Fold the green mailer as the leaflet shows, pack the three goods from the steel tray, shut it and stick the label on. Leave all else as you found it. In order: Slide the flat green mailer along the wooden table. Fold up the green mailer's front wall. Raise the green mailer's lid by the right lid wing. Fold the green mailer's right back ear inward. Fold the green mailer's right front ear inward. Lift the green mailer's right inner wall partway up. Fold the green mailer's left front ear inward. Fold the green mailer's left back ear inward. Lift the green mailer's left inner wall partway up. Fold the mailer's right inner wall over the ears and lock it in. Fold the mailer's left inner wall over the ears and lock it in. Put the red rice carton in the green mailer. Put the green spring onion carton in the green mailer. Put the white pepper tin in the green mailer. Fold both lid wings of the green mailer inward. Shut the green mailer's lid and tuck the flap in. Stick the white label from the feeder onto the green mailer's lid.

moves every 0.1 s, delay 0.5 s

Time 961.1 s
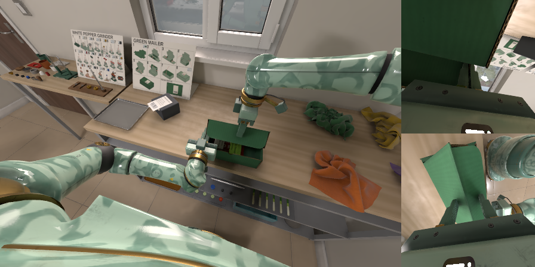C551 R537599333500600501471501404045e586523284 L507612344527503596404502527002e423592300 E517552

L500500500
L499500496
L497500488
R500503500 L491500479500502501500e490501494
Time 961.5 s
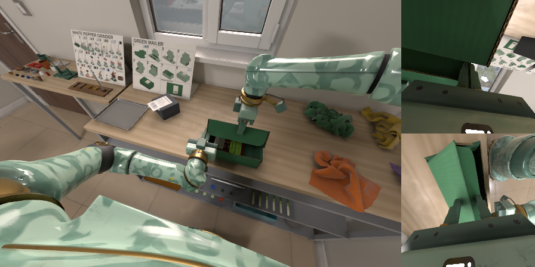C551 R537599335500600499472499404036e585524285 L507612345527504596404502527010e423592300 E517552

R500504499502500500500 L483500470498505501500e479497493
R499507498504501499495 L475499472497510502505e463484498
R498510496507501498500 L467496486495518504500
R498511495508500498505 L465495498493521506503
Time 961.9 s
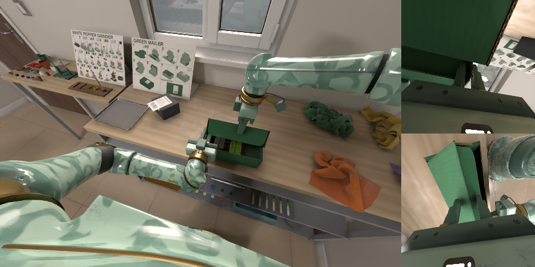C551 R537599335500600499471499404036e585524285 L507612344527503596404503527013e423593299 E517552

R498509495506500498500 L471496501494517505500
R499506496503500499500 L483498500496511503500
L493499500
R500502500
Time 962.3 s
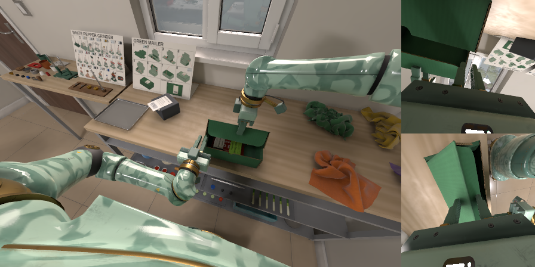C551 R537600335501600502471502404035e586524285 L500612332535507594406502535017e413591297 E517552

hold
hold
L500500501
R500502500500500500506
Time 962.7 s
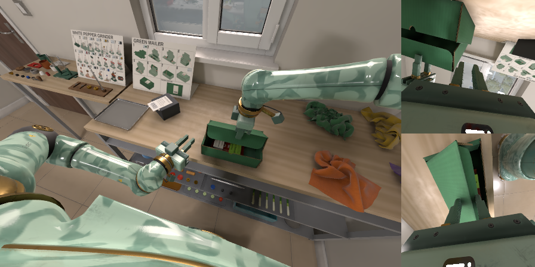C551 R536603332504599512471513405033e588523284 L488611331555517581417500556020e393571299 E517552

R499508497504500499500 L497500503502501502500
R499514494508501497500 L492500505504502504500
R499517493512501496500 L487499509506503506500
R498518493513500495510 L482499513508504509500e488481499
R498516493509500497509 L478499516511505512500
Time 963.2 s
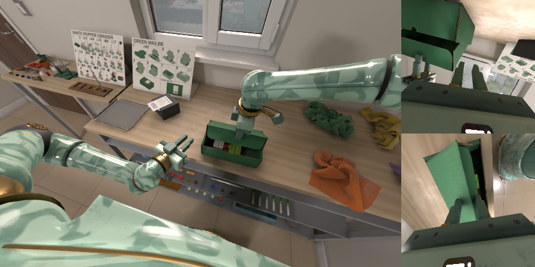C551 R536603332504599512472513405033e588523284 L488611332556518581418500557020e393571299 E517552

R498511494503500499513 L473498519513506514500
R498507493496500501500 L470499521514507515500
R498503492493500502515 L470499521515507515500
R497505490490500504500 L470499521515506515500
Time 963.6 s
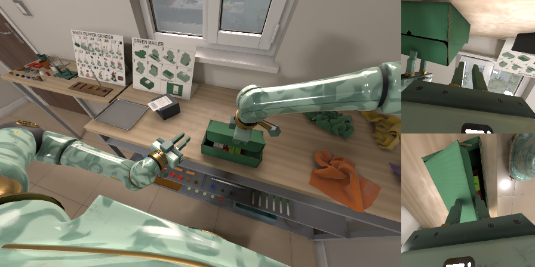C551 R536609330508596527472528408034e588522284 L484610334558516580420490560020e390568298 E517552

R497507491489500504500 L470499521514506515500
R497513491492500503500 L470500522514507516500
R498515494496500501500 L470500524515507516503
R499515496 L470500525515507515500e497492498
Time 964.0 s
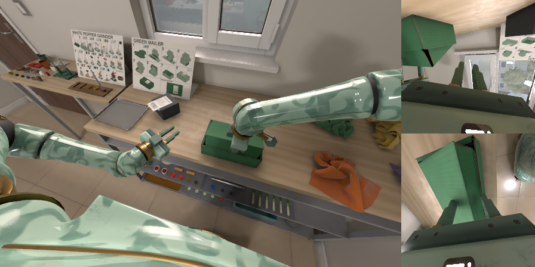C551 R535613327509595529473530409070e586524284 L471610343562513577431462562020e383558295 E517552

R500512498 L471501526514506515500e500493502
L472502527514506515500
L473503527514506515500
R501488501500500500497 L474503527514506515500
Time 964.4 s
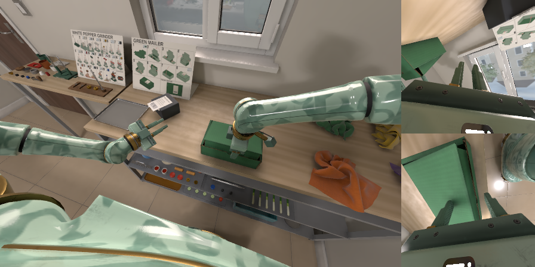C551 R534617324505598517471518406072e587527284 L458610352567512573450434556022e377552290 E517552

R502474505 L474503528514507515500
R509470523500500500472 L474502527514507514500
R517475542500500500460 L474503526514506514500
R520480552500500500471 L478504524512504512500
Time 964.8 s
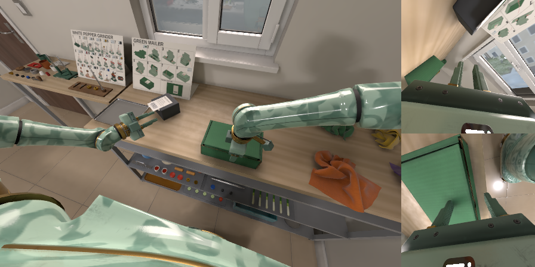C551 R534621323505598517472517406072e586530285 L444611366572512568475412542023e377549291 E517552

R520482552500500500471 L481503521510503510500
R516487540 L486501514507503508500
R512491527 L491500509505502506500
R506495514 L495500505
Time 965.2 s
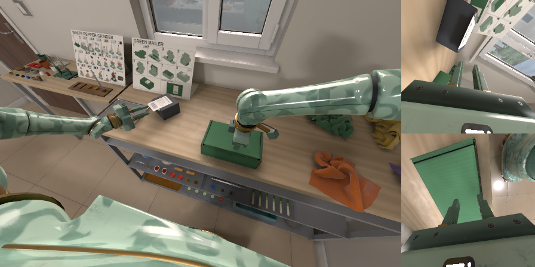C551 R536611330505598517472517406029e588526284 L434612376576514563497403526023e380550295 E517552

hold
L500499499500500500500
hold
hold
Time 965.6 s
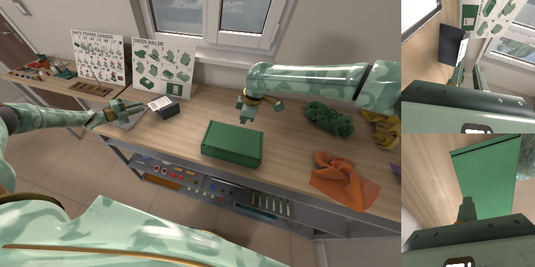C551 R543604350505599516472516405000e584529286 L426613384577517561512401512023e385552299 E517552

hold
R500500500 L500500500
R500500500 L500500501
R500500500
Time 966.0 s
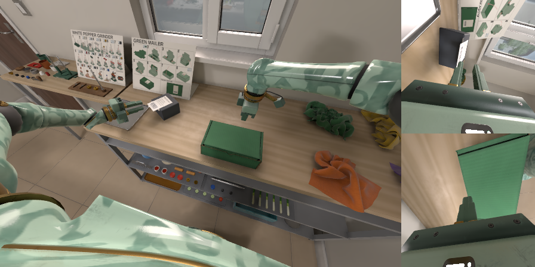C551 R544603352505599516472517406000e583530286 L425613385577517561514402511023e386553300 E517552

hold
hold
L504507502
L509514505
L515518509
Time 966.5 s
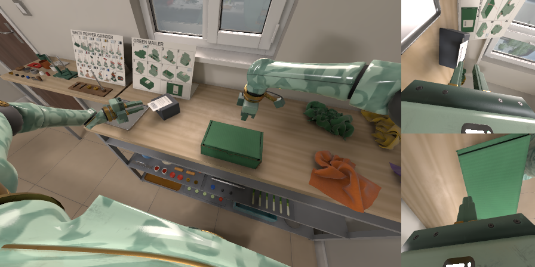C551 R544603352505598517472517406000e583530286 L425613385577517561514402511023e386553300 E517552

L517517511
L516511511
L513505509
L508502506
L504500503
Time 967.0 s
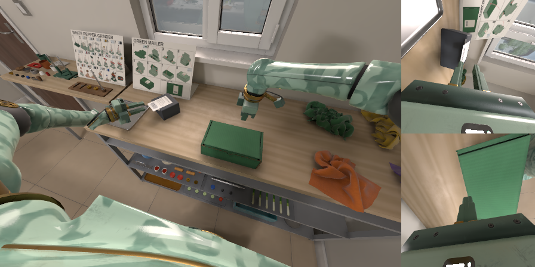C551 R544603352505598517472517406000e583530286 L427616386577517561514401511023e389556302 E517552

hold
hold
hold
L500500499500500500493
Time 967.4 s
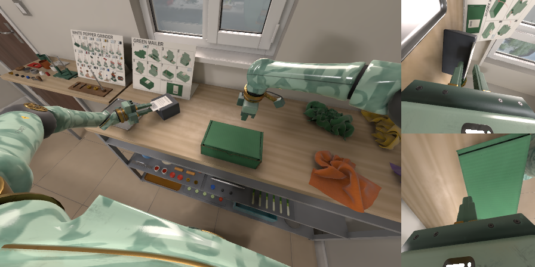C551 R544603352505598517472517406000e583530286 L434622391578517561514401511023e396561306 E517552

hold
L500499500500500500493
hold
L500499499500500500496
hold
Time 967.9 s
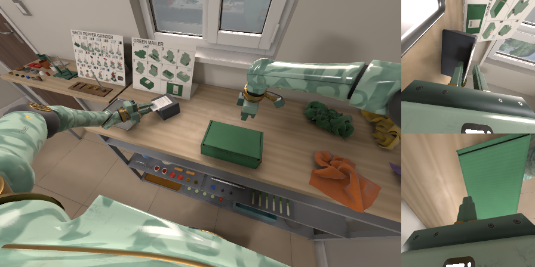C551 R544603352505598517472517406000e583530286 L435622392577517561514402511023e397562307 E517552

L499500500500500500497
L500500500
hold
hold
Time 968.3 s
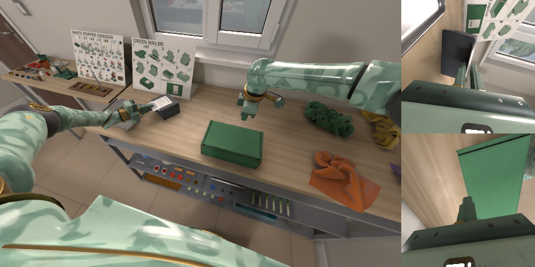C551 R544603352505598517472517406000e583530286 L435622392577517561514402511011e397562307 E517552

hold
L498498499
L496491497
L494481496
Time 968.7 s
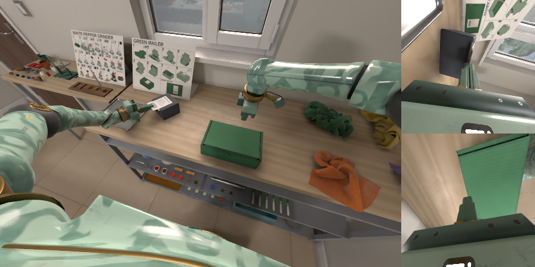C551 R544603353505598517472517406000e582530287 L435621392578516561513401510000e397562307 E517552

L494474493
L500470490500499500500e479472489
L509471487500498500500
L526480482500495500500
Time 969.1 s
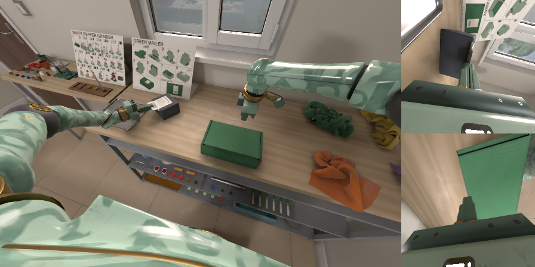C551 R544603352505598517472517406000e583530286 L435621392578516561513401510000e396561307 E517552

L542491477501493500500
L551495474501493500500
L553497473500493500500
L553497473500492500500e505509504
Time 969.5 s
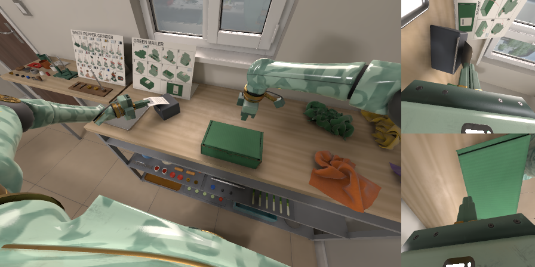C551 R544603352505598517472517406000e583530286 L433611389577517562513401511000e388552303 E517552

Re499497500 L552497474501492500500e512509512
L552497475501492500500e519511518
L551499474500492500500e525514521
L550500473499492500500e531519522
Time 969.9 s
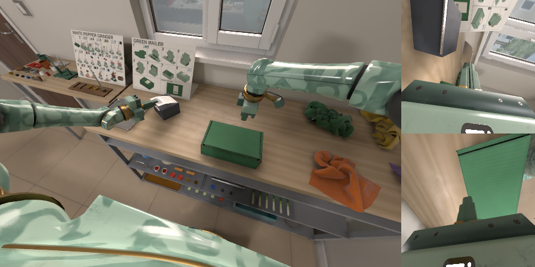C551 R544603352505598516472517406000e583530286 L452605379569517570512401512000e382549297 E517552

L551500472499491500500e537525521
L550500472500491500500e543530519
L550501471500491500500e548534515
L549502471500492500500e552538509
